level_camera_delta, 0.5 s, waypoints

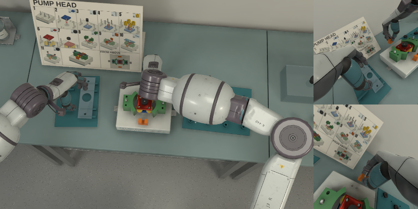R -12 1320 551, 0 100 0, 11 0 99, 9, tips 21 43 153, 33 72 155, 9 73 155. L -281 1281 457, 19 98 -6, -32 0 -95, 62, tips 21 -18 153, 34 -100 155, 9 -100 154. Base. Camera 1437, 1 95 32, 100 -1 0

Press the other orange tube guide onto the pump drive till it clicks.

R483493470499497500491t503528489i497485494m499485493 L500500500500500500505t500504500i500498500m500498500 B500500500
